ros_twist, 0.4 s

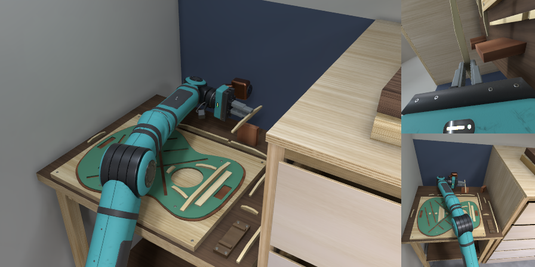R 944 -252 74, -37 -93 -8, 3 7 -100, 13. Camera -284 -397 822, 80 20 -56, 23 -97 -2

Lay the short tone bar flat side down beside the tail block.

twist: {linear: {x: -0.001, y: -0.004, z: -0.034}, angular: {x: -0.01, y: 0.00, z: 0.00}}
gripper: {position: 0.003}
